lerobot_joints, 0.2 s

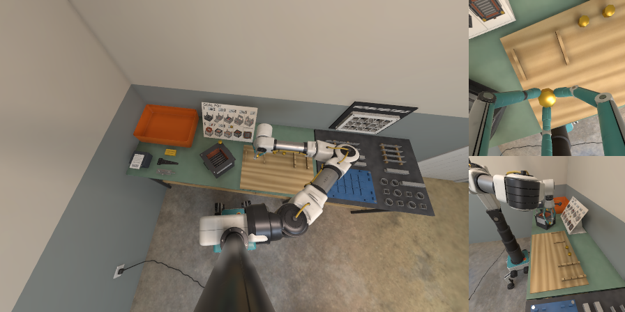R joints 84 56 -97 130 79 -83 -133, 447 -193 987, 0 0 -100, -87 -48 0, 25, tips 0 -18 199, 16 10 199, -17 9 199. Torso joints 474. Base. Camera 35 -14 1974, 39 -2 -92, -7 -100 -1
{"j1.pos": 83.6, "j2.pos": 55.8, "j3.pos": -97.4, "j4.pos": 130.3, "j5.pos": 78.5, "j6.pos": -83.2, "j7.pos": -133.5, "grip.pos": 14, "thumb_x.pos": 0.0, "thumb_y.pos": -17.9, "thumb_z.pos": 199.1, "index_x.pos": 16.0, "index_y.pos": 9.9, "index_z.pos": 198.9, "middle_x.pos": -16.8, "middle_y.pos": 9.3, "middle_z.pos": 199.3, "t1.pos": 473.8, "forward.pos": 0.0, "left.pos": 0.0, "turn_left.pos": 0.0}

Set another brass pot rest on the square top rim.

{"j1.pos": 86.0, "j2.pos": 47.1, "j3.pos": -96.3, "j4.pos": 129.3, "j5.pos": 81.7, "j6.pos": -84.5, "j7.pos": -142.9, "grip.pos": 5, "thumb_x.pos": 0.0, "thumb_y.pos": -6.7, "thumb_z.pos": 195.4, "index_x.pos": 2.0, "index_y.pos": -0.1, "index_z.pos": 193.8, "middle_x.pos": -1.0, "middle_y.pos": 0.1, "middle_z.pos": 193.3, "t1.pos": 473.8, "forward.pos": 0.1, "left.pos": -0.2, "turn_left.pos": 0.0}
